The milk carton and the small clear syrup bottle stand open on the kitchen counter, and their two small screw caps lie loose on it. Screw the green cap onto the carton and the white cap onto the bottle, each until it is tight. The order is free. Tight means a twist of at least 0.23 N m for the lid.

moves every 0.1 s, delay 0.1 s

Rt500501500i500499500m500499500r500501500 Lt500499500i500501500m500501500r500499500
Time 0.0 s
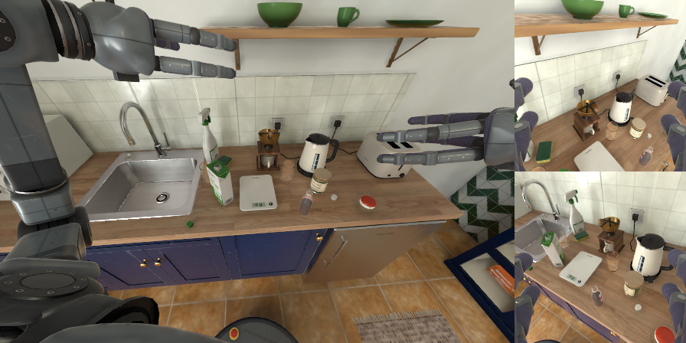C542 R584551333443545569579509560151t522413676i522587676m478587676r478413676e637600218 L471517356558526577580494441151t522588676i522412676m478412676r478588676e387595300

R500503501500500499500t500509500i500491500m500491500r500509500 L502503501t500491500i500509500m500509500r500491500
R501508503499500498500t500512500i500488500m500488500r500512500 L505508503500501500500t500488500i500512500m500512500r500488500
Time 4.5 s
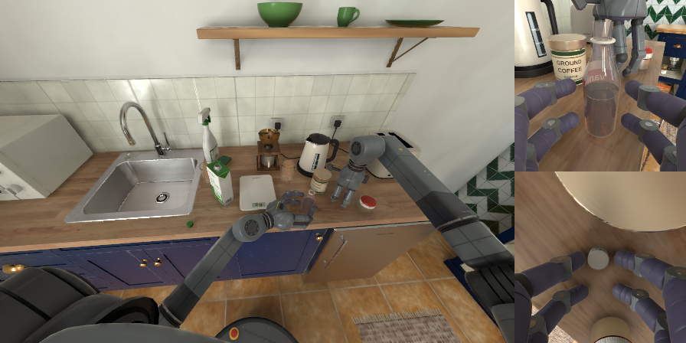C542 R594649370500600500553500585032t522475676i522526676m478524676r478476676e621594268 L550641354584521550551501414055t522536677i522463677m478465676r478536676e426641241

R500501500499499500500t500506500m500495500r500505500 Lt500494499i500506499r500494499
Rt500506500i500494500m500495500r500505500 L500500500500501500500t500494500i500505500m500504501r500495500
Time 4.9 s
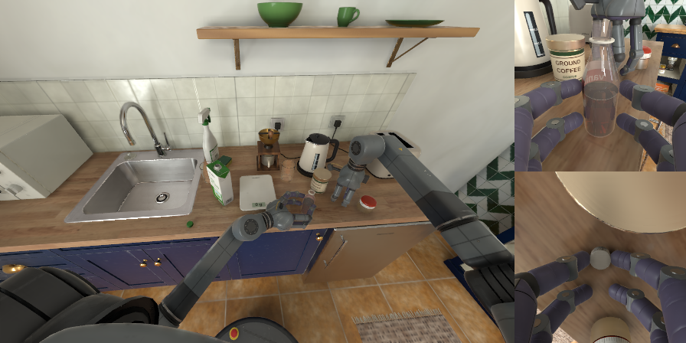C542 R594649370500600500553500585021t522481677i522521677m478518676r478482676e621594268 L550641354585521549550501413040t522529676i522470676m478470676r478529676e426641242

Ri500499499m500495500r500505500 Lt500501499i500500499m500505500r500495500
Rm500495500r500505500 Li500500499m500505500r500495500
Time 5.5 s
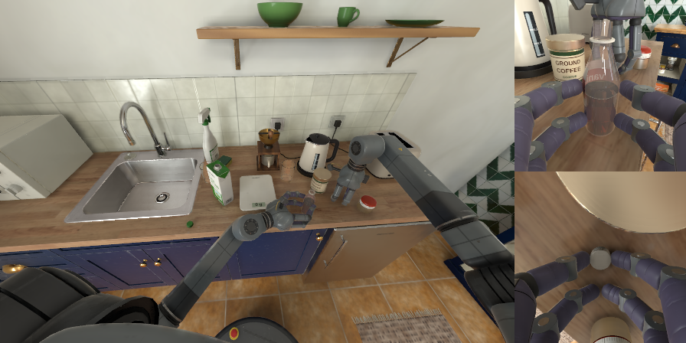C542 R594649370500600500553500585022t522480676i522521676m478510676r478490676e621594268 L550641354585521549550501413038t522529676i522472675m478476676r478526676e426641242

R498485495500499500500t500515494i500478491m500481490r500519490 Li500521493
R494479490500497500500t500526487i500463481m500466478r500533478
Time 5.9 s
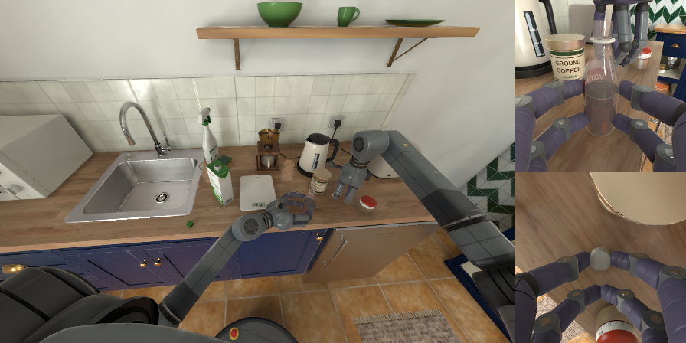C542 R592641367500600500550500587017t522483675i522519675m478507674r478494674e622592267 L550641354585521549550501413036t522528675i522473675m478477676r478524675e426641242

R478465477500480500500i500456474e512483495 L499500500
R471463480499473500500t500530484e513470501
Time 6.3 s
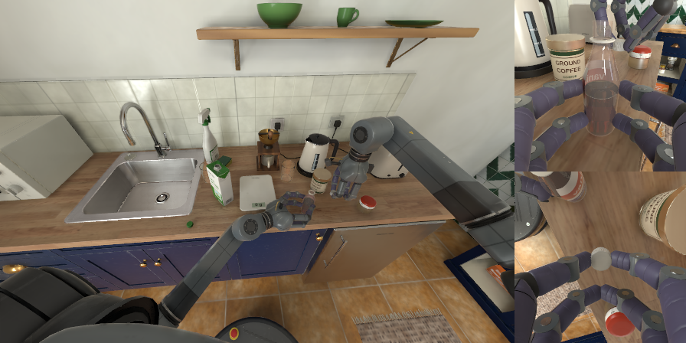C542 R581626358501600501519499598016t522484675i522519675m478506674r478494674e628585265 L550641354585521549550501413036t522528675i522473675m478477676r478524675e425641242

R462460499499470501500e496458520
R464463502499476501500e490464522
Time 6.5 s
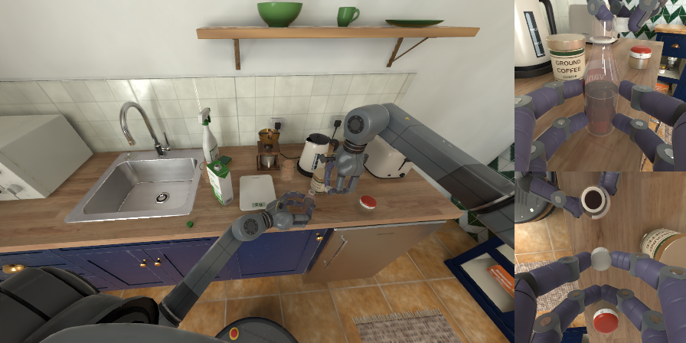C542 R573617357501600501495499600016t522484675i522519675m478506674r478494674e629575268 L550641354585521549550501413036t522528675i522473675m478477676r478524675e425641242

R469471502499485501500e489476518
R477479501499492501500e490488513
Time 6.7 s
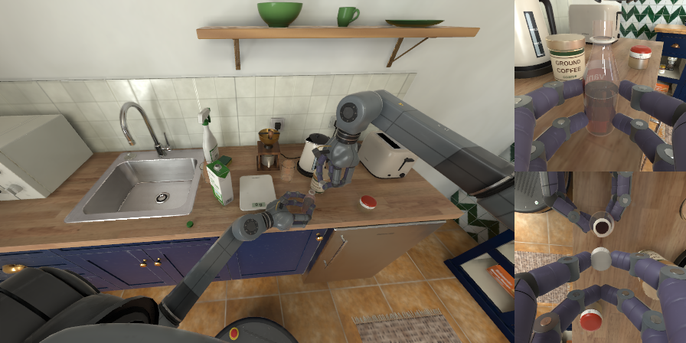C542 R567611357500600500481500598016t522484675i522519675m478506674r478494674e627567273 L550641354585521549550501413036t522528675i522473675m478477676r478524675e426641242

R486488500e493491509
R492495500500499500500e498492503
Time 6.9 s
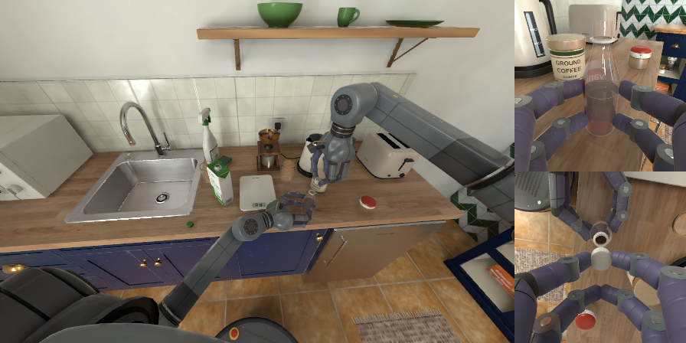C542 R561606357500600499474501597016t522484675i522519675m478506674r478494674e625564276 L550642354585521549550501413036t522528675i522473675m478477676r478524675e426641242

R497499500
hold
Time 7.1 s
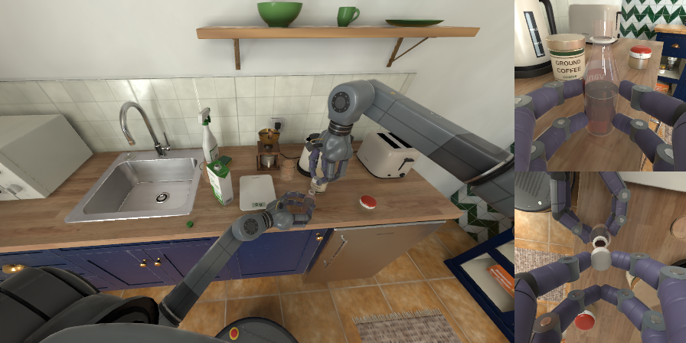C542 R560605357500600499474501597016t522484675i522519675m478506674r478494674e624562277 L550642354585521549550501413036t522528675i522473675m478477676r478524675e426641242

hold
hold
Lt500490497i500516495m500514495r500485495
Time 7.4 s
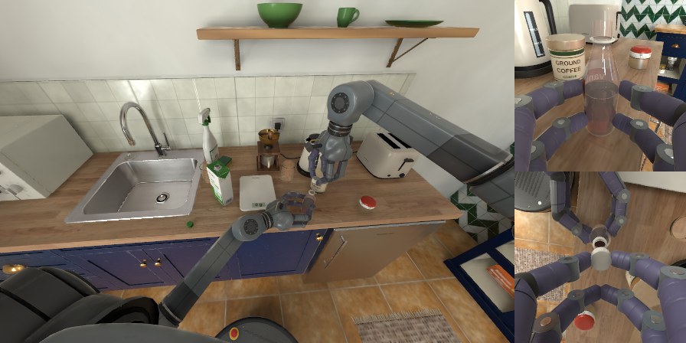C542 R560605357500600499474501597016t522484675i522519675m478506674r478494674e624562277 L550642354585521549550501413036t522528675i522473675m478477676r478524675e425641242

L500500500500501500500t500496499i500506499m500505499r500495499
Lt500501500i500499500m500499500r500501500
Lt500502500i500498500m500498500r500502500
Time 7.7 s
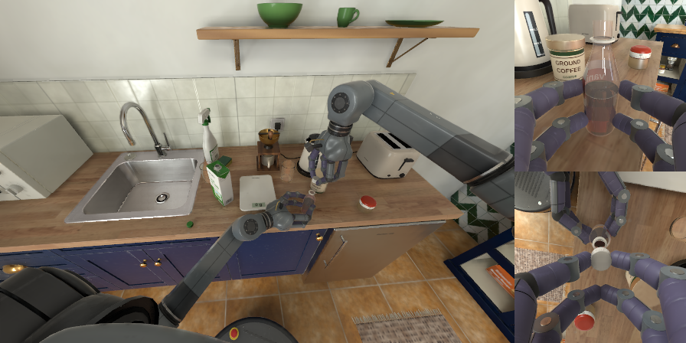C542 R560605357500600499474501597016t522484675i522519675m478506674r478494674e624562277 L550642354585521548549501413037t522528675i522472675m478476676r478525675e425641243

Lt500503500i500497500m500497500r500503500
Lt500504500i500496500m500496500r500504500
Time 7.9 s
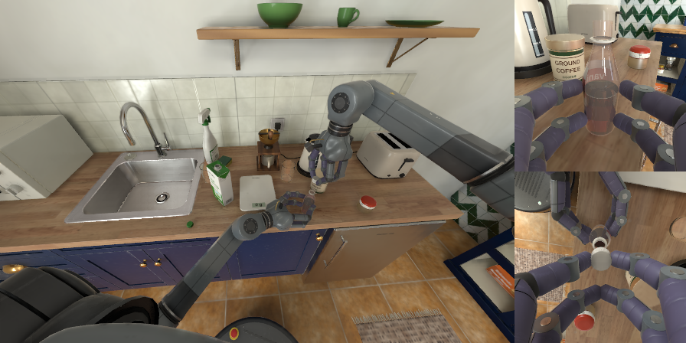C542 R560605357500600499474501597016t522484675i522519675m478506674r478494674e624562277 L550642354585521548549501413040t522530676i522471676m478475676r478526676e425641243

L502500501500499500500t500504500i500496500m500492500r500507500
L505500502t500502500
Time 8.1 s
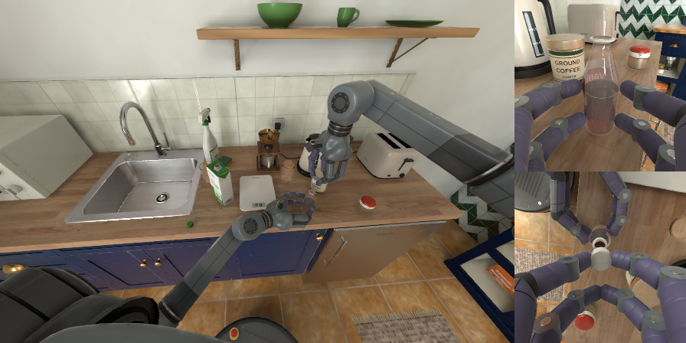C542 R560605357500600499474501597016t522484675i522519675m478506674r478494674e624562277 L550642354585521548549501413044t522532676i522469676m478473676r478528676e425641243

L506499502500499500500
L506499502500499500500
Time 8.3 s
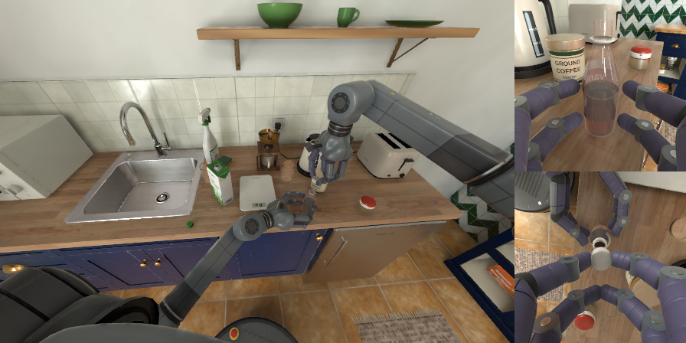C542 R560605357500600499474501597016t522484675i522519675m478506674r478494674e624562277 L551642354585521549550501413048t522534676i522467676m478469676r478531676e426641243

hold
L501500500
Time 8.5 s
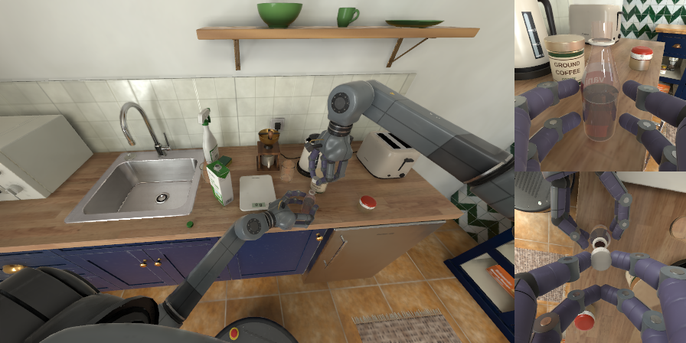C542 R560605357500600499474501597016t522484675i522519675m478506674r478494674e624562277 L553642355584521549550501414049t522534676i522466676m478467676r478534676e428641243

hold
hold
Lt500496500i500505500m500505500r500496500e502501499
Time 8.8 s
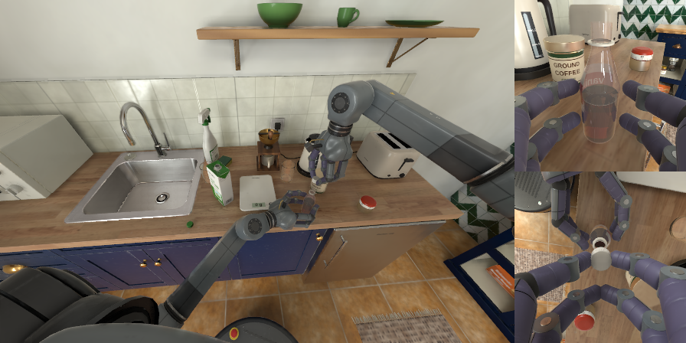C542 R560605357500600499474501597016t522484675i522519675m478506674r478494674e624562277 L553642355584521549551501414049t522534676i522466676m478466676r478534676e428641243

L500500500500501500500
Lt500496500m500505500r500496500
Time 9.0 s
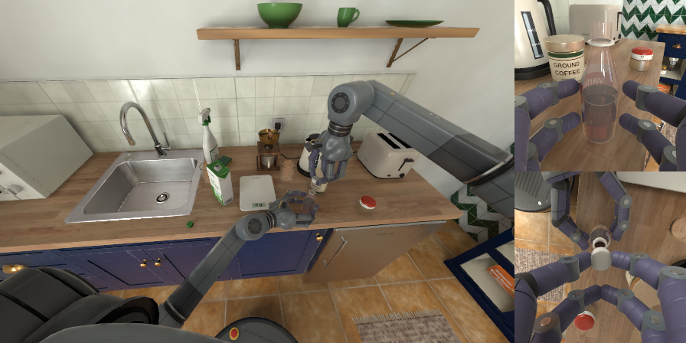C542 R560605357500600499474501597016t522484675i522519675m478506674r478494674e624562277 L553641355584521549551501414047t522533676i522467676m478467676r478533676e428641243

Lt500496500i500505500m500500499r500496500
Lt500501500m500499500r500496500
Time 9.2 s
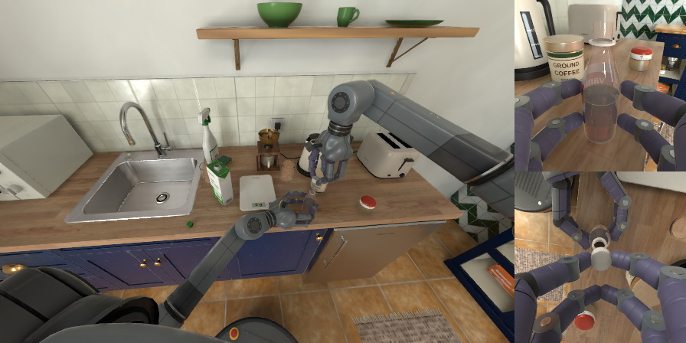C542 R560605357500600499474501597016t522484675i522519675m478506674r478494674e624562277 L553641355585521549550501413041t522531676i522470676m478470676r478530676e428641243

Lt500499500i500501500m500503500r500499500
Lt500494499i500509498m500511498r500492498
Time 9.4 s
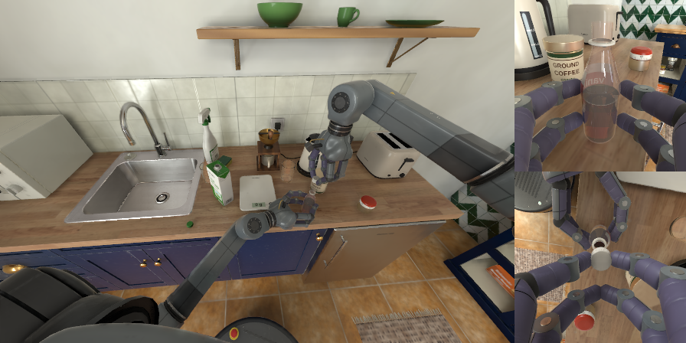C542 R560605357500600499474501597016t522484675i522519675m478506674r478494674e624562277 L553641355585521549550501413040t522530676i522471676m478469676r478529676e428641243

Lt500488497i500517495m500519495r500484495
Lt500485495i500522492m500522492r500478492
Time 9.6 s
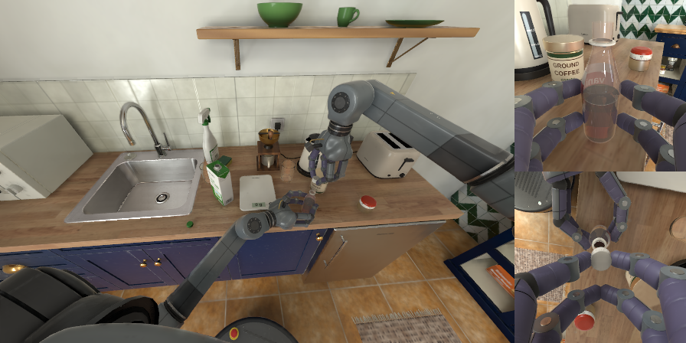C542 R560605357500600499474501597016t522484675i522519675m478506674r478494674e624562277 L553641355585521549550501413039t522530676i522471676m478471676r478529676e428641243

hold
Li500520493r500479493
L500500500
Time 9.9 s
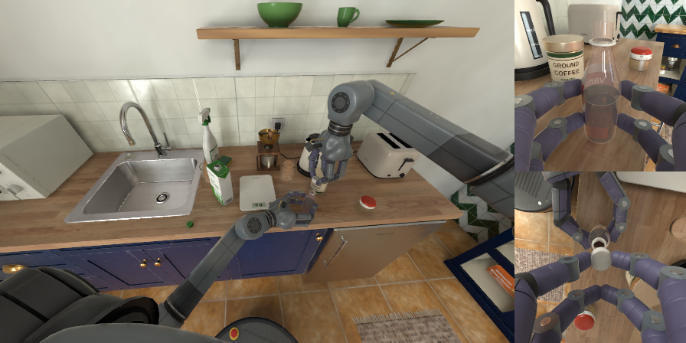C542 R560605357500600499474501597016t522484675i522519675m478506674r478494674e624562277 L553641355585521549550501413036t522528675i522473676m478473676r478528675e428641243

hold
R500503499
R499508499
R499513499
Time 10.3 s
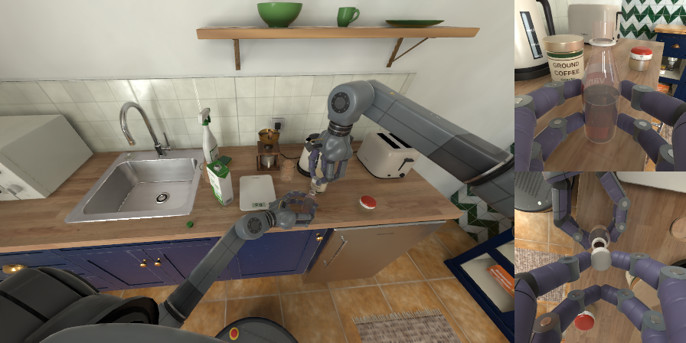C542 R560605357500600499474501597016t522484675i522519675m478506674r478494674e624562277 L553641355585521549550501413036t522528675i522473676m478473676r478528675e428641243

R500516498
R500516498
